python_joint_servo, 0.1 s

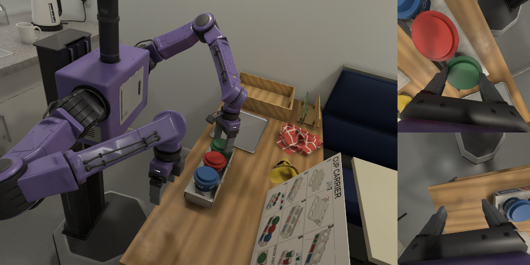R joints 141 84 56 135 63 121 -164, 349 -296 163, 0 0 -100, 13 99 0, 82. L joints 129 17 51 99 -33 -75 119, 477 53 108, 1 0 -100, -61 79 -1, 71. Torso joints 669. Base. Camera 473 -804 739, -9 81 -58, 96 22 15
right.servo_j([2.455, 1.463, 0.971, 2.351, 1.103, 2.117, -2.863])
right.gripper.move(0.082)
left.servo_j([2.244, 0.294, 0.889, 1.725, -0.570, -1.311, 2.075])
left.gripper.move(0.071)
torso.move(0.669)
base.move(0.000, 0.000, 0.000)

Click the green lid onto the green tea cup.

right.servo_j([2.452, 1.453, 0.970, 2.340, 1.110, 2.110, -2.862])
left.servo_j([2.216, 0.287, 0.878, 1.720, -0.586, -1.292, 2.068])
left.gripper.move(0.068)
torso.move(0.668)
